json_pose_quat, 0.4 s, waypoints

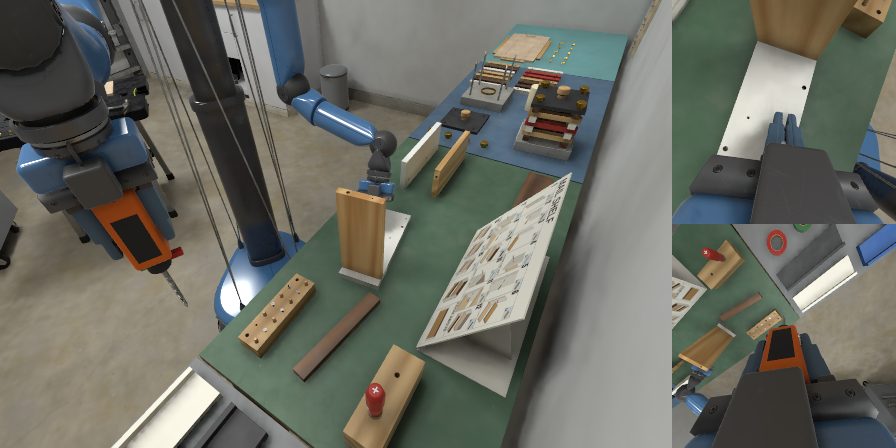R 737 -125 1285, 1 0 -100, 14 -99 0, 46. L 437 304 855, 45 -36 -82, -63 -78 -1, 6. Base. Camera 1080 3 1557, -68 21 -70, 35 93 -7
{"right": {"position": [0.737, -0.125, 1.285], "rotation": [0.001, 0.998, 0.069, 0.004], "gripper": 0.046}, "left": {"position": [0.437, 0.304, 0.855], "rotation": [0.098, 0.899, -0.320, 0.284], "gripper": 0.006}, "base": [0.000, 0.000, 0.000]}

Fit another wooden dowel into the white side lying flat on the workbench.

{"right": {"position": [0.737, -0.126, 1.286], "gripper": 0.037}, "left": {"position": [0.437, 0.304, 0.847], "rotation": [0.097, 0.899, -0.319, 0.284], "gripper": 0.000}}
